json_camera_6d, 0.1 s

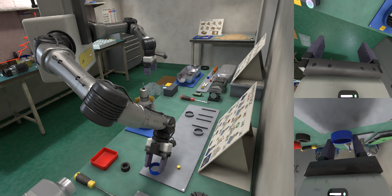R 31 273 755, -22 97 -6, 85 17 -50, 51. L 24 -180 1247, 8 89 45, -40 44 -80, 94. Base. Camera 637, -8 -89 -45
{"right": {"position": [0.031, 0.273, 0.755], "rotation": [0.474, 0.160, 0.866, 0.852, 0.166, -0.496], "gripper": 0.051}, "left": {"position": [0.024, -0.180, 1.247], "rotation": [0.913, 0.116, -0.390, -0.399, 0.445, -0.802], "gripper": 0.094}, "base": [0.000, 0.000, 0.000]}

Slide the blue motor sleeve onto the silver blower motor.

{"right": {"position": [0.023, 0.218, 0.774], "rotation": [0.533, 0.178, 0.827, 0.800, 0.212, -0.562], "gripper": 0.041}, "left": {"position": [0.024, -0.179, 1.247], "rotation": [0.914, 0.116, -0.390, -0.399, 0.445, -0.802], "gripper": 0.094}, "base": [0.000, 0.000, 0.000]}
